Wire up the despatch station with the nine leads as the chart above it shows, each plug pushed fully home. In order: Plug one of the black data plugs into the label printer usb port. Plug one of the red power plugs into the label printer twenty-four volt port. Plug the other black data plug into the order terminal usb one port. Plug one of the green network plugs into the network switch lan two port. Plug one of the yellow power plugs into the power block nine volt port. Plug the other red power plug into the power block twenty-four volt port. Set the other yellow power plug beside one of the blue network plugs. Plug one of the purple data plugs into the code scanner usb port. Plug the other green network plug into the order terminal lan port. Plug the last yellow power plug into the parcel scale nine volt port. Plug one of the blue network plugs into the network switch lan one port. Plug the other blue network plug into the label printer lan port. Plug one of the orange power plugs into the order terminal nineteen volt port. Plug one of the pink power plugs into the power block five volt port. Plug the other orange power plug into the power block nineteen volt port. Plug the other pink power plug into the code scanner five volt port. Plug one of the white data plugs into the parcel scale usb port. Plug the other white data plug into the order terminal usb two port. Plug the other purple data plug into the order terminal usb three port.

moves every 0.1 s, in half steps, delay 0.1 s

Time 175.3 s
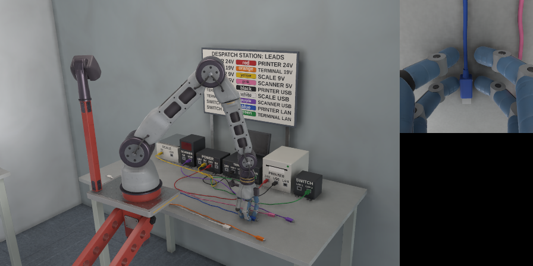C518 R542712612501600499564500577013t519486646i518515646m482516646r482485646e509561615

Ri500496500m500501500r500501500
Rt500499500i500499500m500499500
Rt500507497i500490496m500488495r500512495
Rt500515492i500479489m500476489r500524488
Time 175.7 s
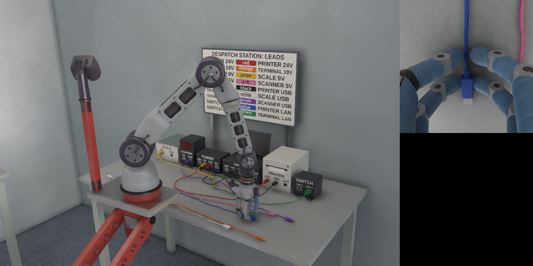C518 R542712612500600499564501577006t519490646i518512646m482515646r482486646e509561615

Rt500520489i500473484m500469483r500531483
hold
Rm500470484
R497504500502500501500i500477486
hold
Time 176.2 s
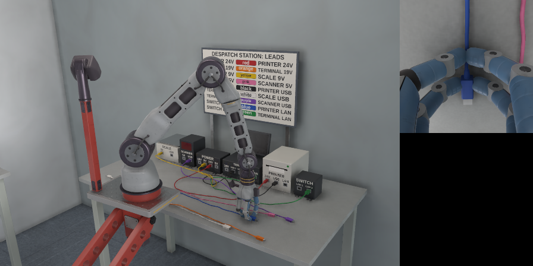C518 R542713612500600499564501577000t519494644i518506644m482513645r482488645e509561615

Rt500516491
hold
hold
R497486500
R499464502
